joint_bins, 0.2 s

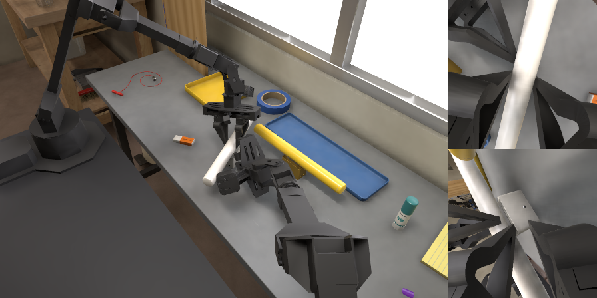R joints 54 61 56 -107 -27 2, 408 156 37, 9 85 -52, -5 -51 -86, 19. L joints 29 29 93 21 60 46, 425 197 60, -15 -26 -95, -48 86 -16, 29. Camera 0 -352 677, 43 60 -68, 80 -60 -1

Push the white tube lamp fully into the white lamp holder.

128 128 128 129 128 127 68 128 128 128 128 128 128 169
